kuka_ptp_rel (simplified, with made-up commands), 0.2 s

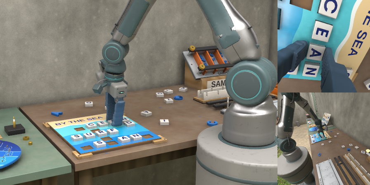R joints -20 26 122 -16 24 138, 492 141 27, 18 -5 -98, 96 -23 18, 32. Torso joints 96. Base. Camera -692 1090 528, 71 -65 -26, -67 -74 0

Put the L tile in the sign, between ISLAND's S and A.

PTP_REL {A1 0.22, A2 -1.53, A3 -0.29, A4 1.12, A5 1.72, A6 -1.43}
GRIP(32.3)
